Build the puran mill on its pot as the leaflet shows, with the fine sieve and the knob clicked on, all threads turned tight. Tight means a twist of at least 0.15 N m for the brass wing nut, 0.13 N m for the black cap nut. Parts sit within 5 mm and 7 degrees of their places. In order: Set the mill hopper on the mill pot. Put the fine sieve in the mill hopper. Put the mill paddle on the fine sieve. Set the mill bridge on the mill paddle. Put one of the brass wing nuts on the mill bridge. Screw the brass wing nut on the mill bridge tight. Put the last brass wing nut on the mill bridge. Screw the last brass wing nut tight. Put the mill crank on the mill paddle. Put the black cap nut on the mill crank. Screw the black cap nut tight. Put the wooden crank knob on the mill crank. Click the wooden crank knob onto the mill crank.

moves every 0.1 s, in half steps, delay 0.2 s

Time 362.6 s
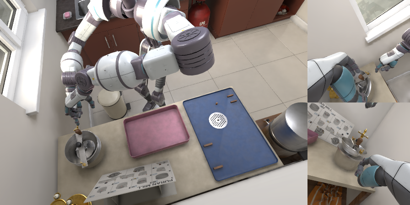C559 R347754381499597474496474404000t545596617i540636649m508550580e324723531 L388694359500600500593500536070t522487653i530397655m505397654e520600352

hold
hold
hold
hold
hold
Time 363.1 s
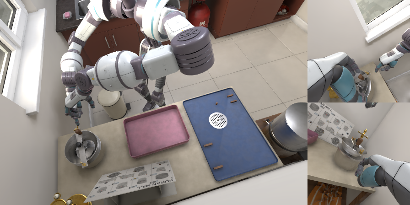C559 R347754381499597474496474404000t545596617i540636649m508550580e324723531 L388694359500600500593500536070t522487653i530397655m505397654e520600352

hold
hold
hold
hold
hold
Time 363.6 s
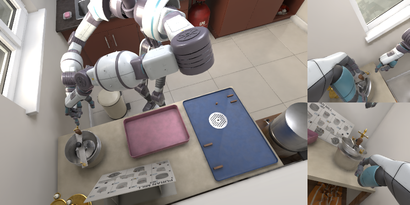C559 R347754381499597474496474404000t545596617i540636649m508550580e324723531 L388694359500600500593500536070t522487653i530397655m505397654e520600352

done
